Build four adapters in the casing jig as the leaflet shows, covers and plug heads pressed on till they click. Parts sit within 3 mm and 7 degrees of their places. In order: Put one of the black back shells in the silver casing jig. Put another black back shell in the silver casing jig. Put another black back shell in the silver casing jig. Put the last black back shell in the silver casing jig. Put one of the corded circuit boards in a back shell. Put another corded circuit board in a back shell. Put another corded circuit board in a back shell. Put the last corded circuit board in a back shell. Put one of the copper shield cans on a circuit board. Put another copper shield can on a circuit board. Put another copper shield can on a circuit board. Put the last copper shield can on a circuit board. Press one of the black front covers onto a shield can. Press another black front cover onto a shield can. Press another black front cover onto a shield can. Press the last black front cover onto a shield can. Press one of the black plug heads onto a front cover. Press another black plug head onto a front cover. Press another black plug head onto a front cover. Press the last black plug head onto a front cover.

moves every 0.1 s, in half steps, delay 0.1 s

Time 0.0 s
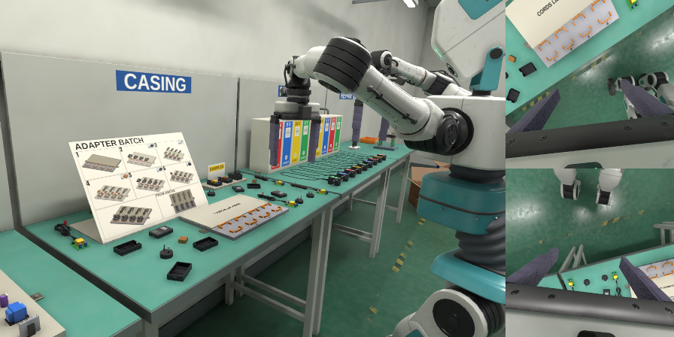C513 R605537528500600500413500451128e673486557 L533550480500600500587500550128e541487406

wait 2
L499502504501502501500
L496506510506506503500
L493512516507510504500
L489514523511514506500e499508496
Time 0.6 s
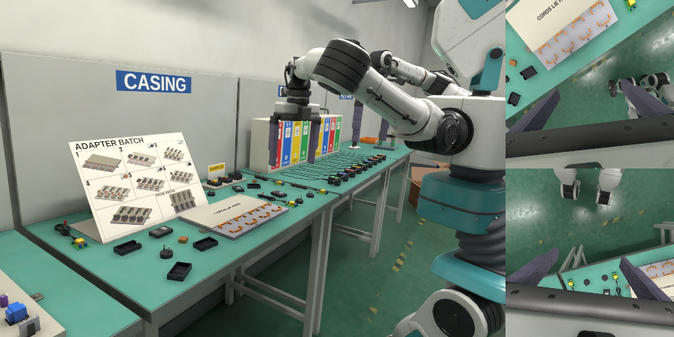C513 R605537528500600500413500451128e673486557 L532551482499600503588500547128e541488406

L489518531514518508500e497512494
L489518540518522510500e496518493
L489520545521528513500e496522490
L489518554524532515500e494526489
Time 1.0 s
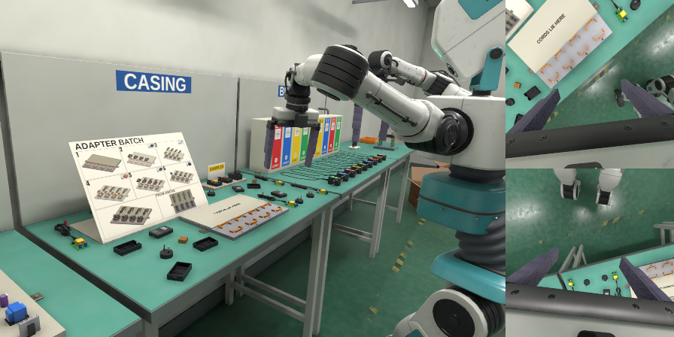C513 R605537528500600500413500451128e673486557 L530555489494599514594501533128e540490405

L493514561527536518500e493530490
L499510569531542522500e494534489
L508506578534546525500e493538490
L520496585537550528500e493540493
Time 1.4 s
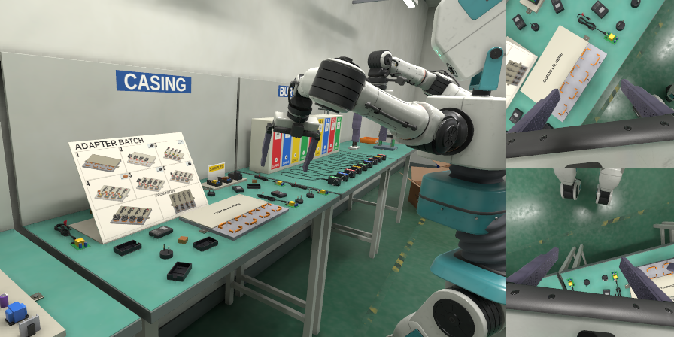C513 R605537528500600500413500451128e673486557 L529558503487592538599512506128e539496403

L532486590540556531500e493540493
L547474592543560536500e491548494
L564458591547560541500e491548497
L576442589553562543500e493550499
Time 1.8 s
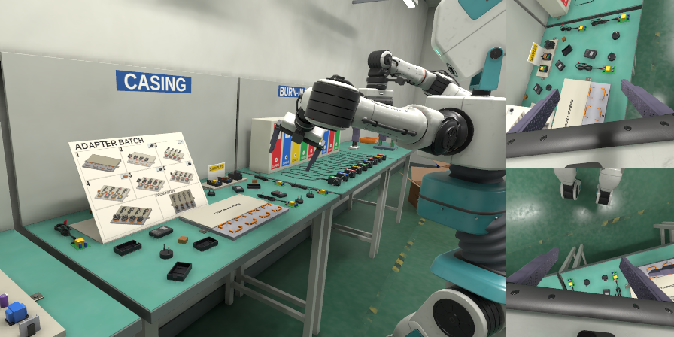C513 R605537528500600500413500451128e673486557 L537554522489572568587540472128e537505401

L576426583557560550500
L556414572558552558500
L519416558554538562500
L485426547547526560500
